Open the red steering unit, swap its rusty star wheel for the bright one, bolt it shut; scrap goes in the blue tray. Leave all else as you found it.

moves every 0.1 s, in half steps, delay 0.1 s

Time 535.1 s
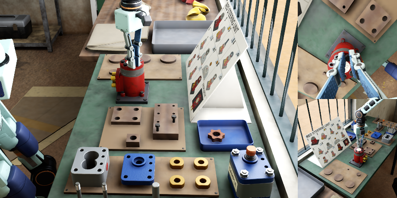C532 R485640530500600501422500438012e418512524

R497500500499572501500
hold
R500500500500502500500
hold
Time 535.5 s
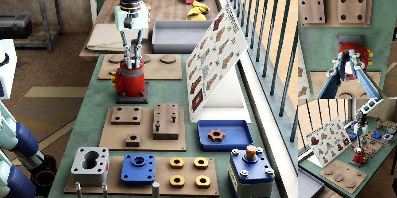C532 R484640530500600500403500476012e417512526

hold
R503500503500450500510
R506500503500400500507
R507500504501382499500
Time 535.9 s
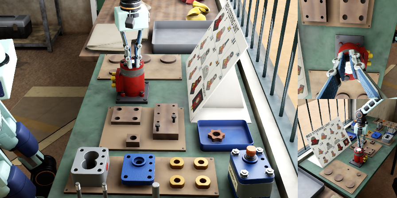C532 R484640530500600500412500453015e418512524

R504500504501380499500
R503498506501380499500
R502498507500380500500
R500500506500382500500
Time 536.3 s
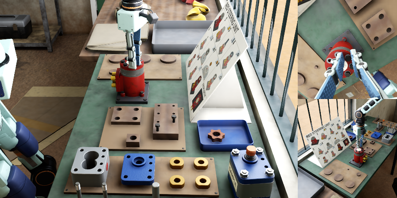C532 R485640532500600500494500400019e420511518

R499502507501382499500
R497500506501384499500
R497498503500398500489
R500500500500480500500
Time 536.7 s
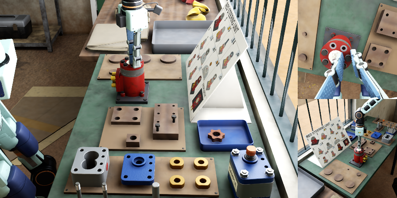C532 R485640533500600500570500429017e422511512

R503502497500570500500
R503500494500612500500
R503500494500620500500
R501500493499618501495
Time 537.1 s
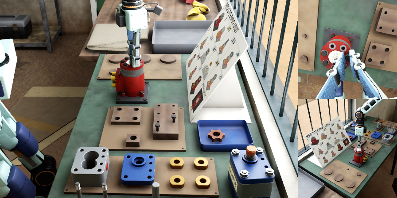C532 R485640532500600501510501400012e420511516

R500500494499618501500
R497500494499618501500
R496500496500618500500
R494502497499620501500
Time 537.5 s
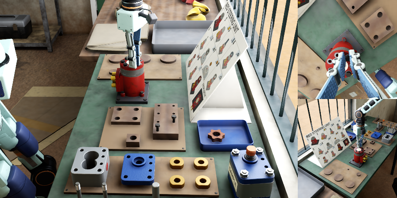C532 R485640530500600501437500422012e419511522

R494502497499610501500e487506537
R497500500499568501500
R499500501499514501510
R503500503500454500507
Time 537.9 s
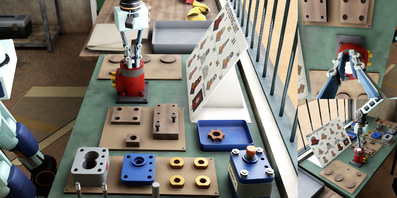C532 R484640530500600500403500474012e417512527

R504500504501406499500
R506500503500386500500
R504500504499382499500
R503500506500380500500
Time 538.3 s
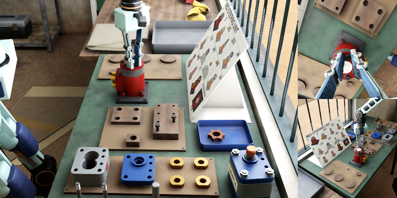C532 R485640531500600500442500419019e419512521

R503500506500384500500
R502500504501382499500
R499500507501380499500
R497498506500382500500
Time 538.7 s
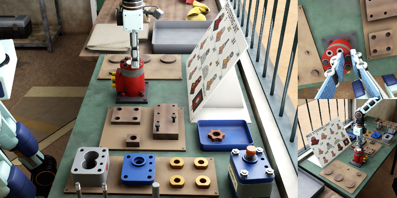C532 R485640532500600500538500407019e421511515

R496500504500400500489
R500500500500480500500
R503500497500568500500
R504500496500610500500
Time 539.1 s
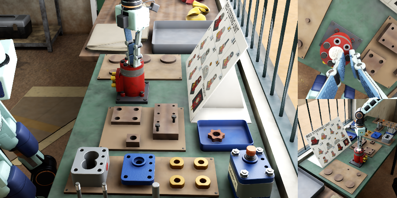C532 R485640533500600500552500415012e421511514

R503500494500618500500
R501500493500622500495
R500500494500618500500
R498500496499620501500
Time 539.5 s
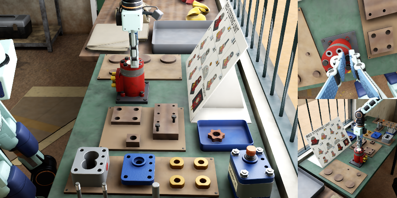C532 R485640531500600500465501406012e419512520

R497500494499616501500
R496500496499616501500
R494500497500612500500
R497500500500570500500
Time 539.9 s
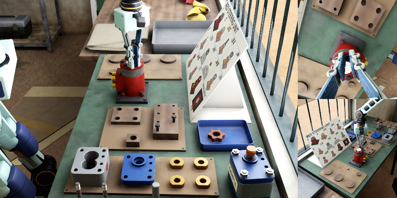C532 R484640530500600500406500465012e417512525

R500500500500516500510
R503500503500454500507
R506500503500406500500
R506500503500386500500
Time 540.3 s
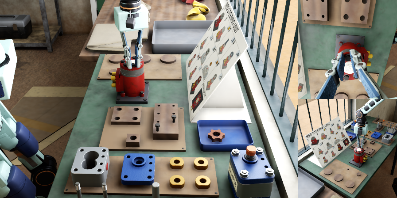C532 R485640530500600500412500452019e418512524

R504500504500382500500
R503498506500382500500
R500498506501382499500
R500500506501382499500
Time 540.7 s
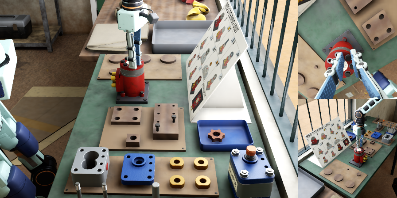C532 R485640532500600500493500400019e420512518

R500500506500382500500
R497500506500384500500
R496500504500400500489
R499500501500482500500
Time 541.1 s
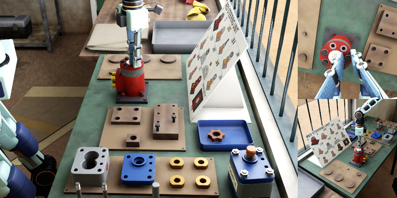C532 R485640533500600500570500429017e421511512

R503500497500570500500
R504500496500610500500
R503500494500620500500
R501500493500620500495
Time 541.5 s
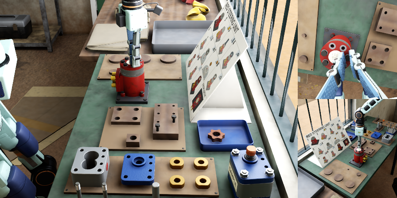C532 R485640532500600500510500400012e420512517

R500500494500618500500
R497500494499620501500
R497500494499618501500
R496500496499618501500
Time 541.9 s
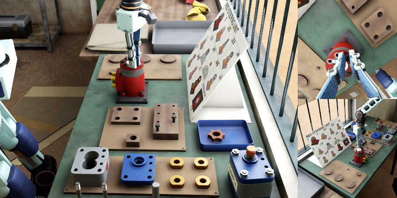C532 R485640530500600501437500423012e418512522

R494500497499610501500
R497500500499570501500
hold
hold
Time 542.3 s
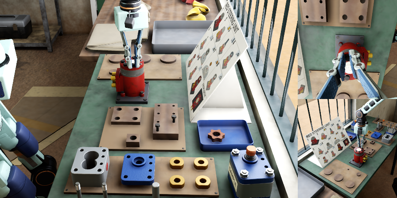C532 R484640530500600500403500476012e417512526

hold
R503500503500450500510
R506500503501400499507
R506500503501382499500
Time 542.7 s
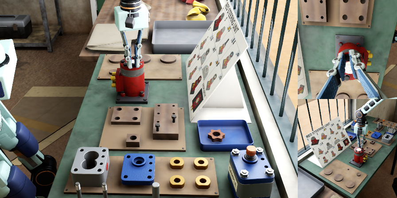C532 R485640530500600500412500453017e418512523

R504500504500378500500
R503500506499380499500
R502500507501382499500
R500500506500384500500
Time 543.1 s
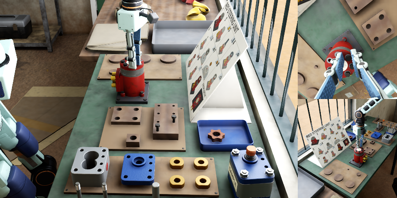C532 R485640532500600500493500400019e420511517

R500500506500382500500
R497500506500382500500
R497498503500398500489
R500500500500480500500
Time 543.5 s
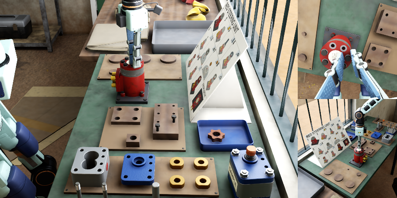C532 R485640533500600500570500429014e421511512

R503500497500568500500
R503500494500612500500
R503500494500622500500
R501500493500620500495
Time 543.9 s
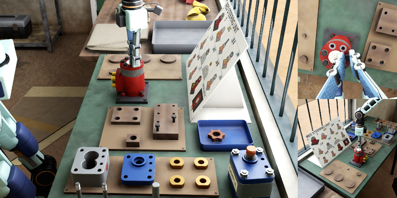C532 R485640532500600500522500402012e420511516

R500500494500620500500
R497500494499618501500e490502534
R496500496499618501500
R494500497499618501500
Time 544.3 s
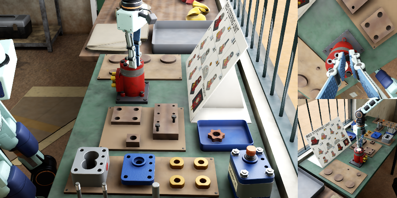C532 R485640530500600500437500422012e418512523

R494500497499610501500
R497500500499570501500
R499500501500514500510
R503500503500452500507
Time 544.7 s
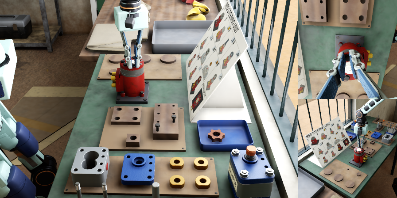C532 R484640530500600500404500474015e417512526

R504500501500406500500
R506500503500388500500
R504500504500382500500
R503500506500382500500
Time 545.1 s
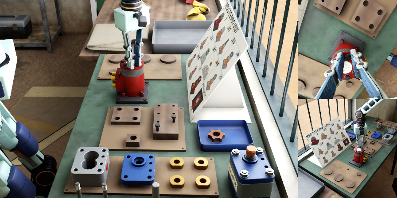C532 R485640531500600500451500413019e419512521

R503500506501382499500
R502498507501380499500
R499500507500380500500
R497500506500380500500
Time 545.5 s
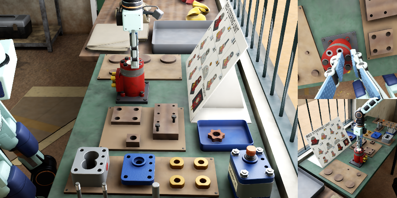C532 R485640532500600500526500404019e421512515

R497500503500398500489
R500500500500482500500
R503500497500570500500
R504500496500612500500
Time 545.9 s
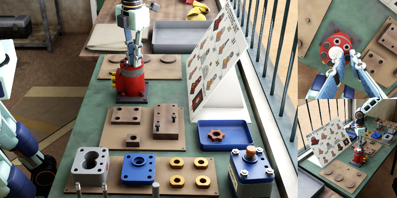C532 R485640533500600500562500421013e421512514

R503500494500622500500
R501500493500622500495
R500500494500616500500
R497500494499620501500
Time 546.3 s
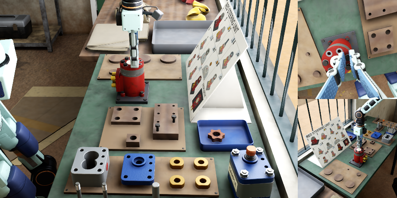C532 R485640531500600501477501403012e420512519

R497500494499618501500
R496500496499620501500
R494500497499612501500
R497500500499570501500
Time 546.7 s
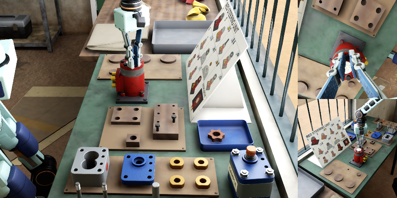C532 R484640530500600501410500457012e417512525

R500500500500514500510
R503500503500452500507
R506500503500406500500
R506500503500386500500
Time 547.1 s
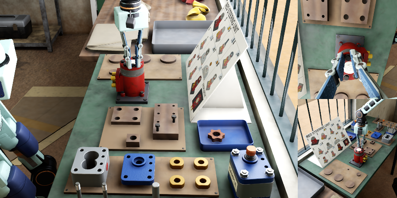C532 R485640530500600500418500443019e418512523

R504500504500380500500
R503500506501382499500
R502500507501382499500
R500498506500382500500
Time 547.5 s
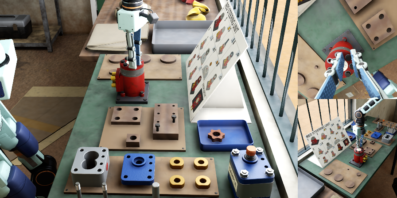C532 R485640532500600500492500400019e420512517

R500498506500380500500
R497500506500382500500
R496500504501400499489
R499500501501480499500
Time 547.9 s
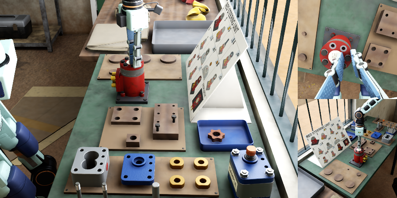C532 R485640533500600500564500423019e422511512

R503500497500568500500
R503500494499610501500
R503500494500620500500
R501500493500622500495
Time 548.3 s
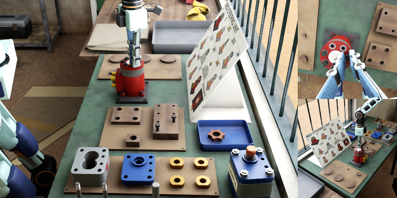C532 R485640532500600500511500401012e420511516

R500500494500620500500
R497500494499616501500e490502534
R496500496499620501500
R494500497499618501500
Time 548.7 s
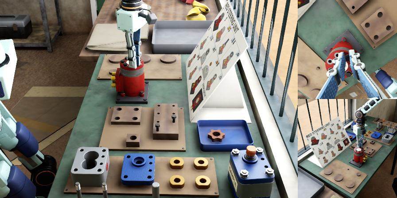C532 R485640530500600501437500423012e418512523

R494500497499610501500
R497500500499568501500
hold
R500500503500504500500
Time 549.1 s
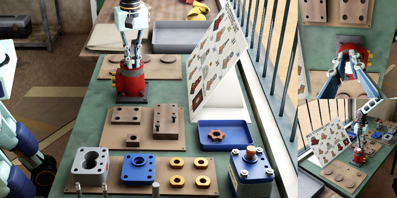C532 R484640530500600500403500476012e417512527

hold
hold
R503500503500450500510
R504500504500402500507
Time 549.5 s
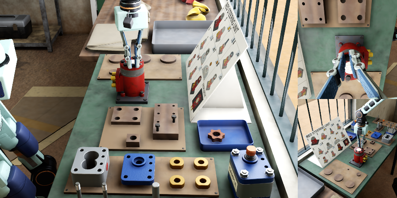C532 R484640530500600500404500473012e417512526

R506500503501386499500
R506500503501386499500
R504500504500386500500
R502500507500386500500
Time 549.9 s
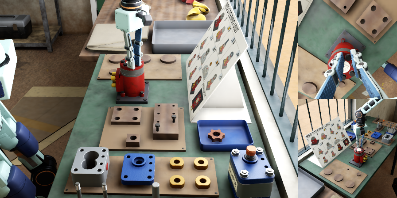C532 R485640531500600500457500410019e420512520

R500500506500388500500
R499498504500388500500
R499498507500388500500
R497500506501394499488
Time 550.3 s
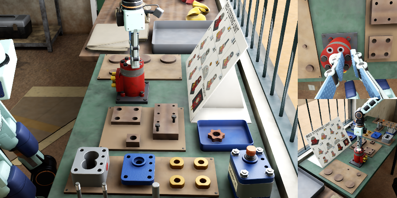C532 R485640532500600500540500408019e421511514

R499500501500434500500
R500500500500478500500
hold
hold
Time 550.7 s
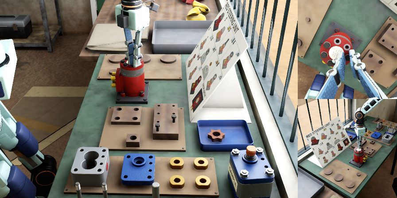C532 R485640533500600500573500431012e421511512

hold
R501500499500506500500
R503500497500538500500
R503500497500572500500
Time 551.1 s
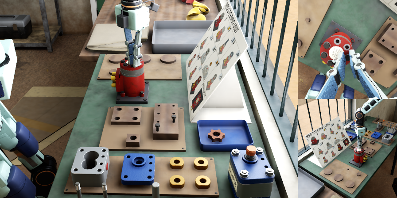C532 R485640533500600500569500427012e421511513

R504500496500588500500
R503500494500592500500
R501500496500590500500
R501500496500588500500
